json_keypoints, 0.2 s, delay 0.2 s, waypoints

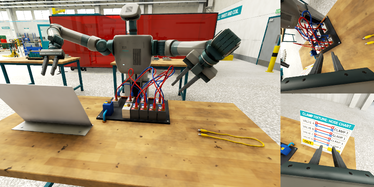R 515 -428 1129, 73 16 -67, 21 -98 0, 40. L 618 309 1112, -42 -50 -76, 24 74 -62, 34. Base. Camera 1287 225 1327, -93 -13 -36, -14 99 0
{"right": {"points": [428.0, -447.0, 1209.7, 508.9, -398.7, 1129.5, 521.6, -457.7, 1129.5]}, "left": {"points": [668.3, 368.7, 1203.1, 624.3, 329.1, 1095.2, 611.1, 288.6, 1129.2]}, "base": [0.0, 0.0, 0.000]}

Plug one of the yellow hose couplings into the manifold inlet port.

{"right": {"points": [428.0, -448.5, 1208.2, 509.1, -399.4, 1128.7, 522.4, -458.3, 1128.8]}, "left": {"points": [662.8, 461.1, 1152.6, 646.0, 401.5, 1046.2, 607.4, 380.2, 1078.2]}, "base": [0.2, -0.2, 0.000]}
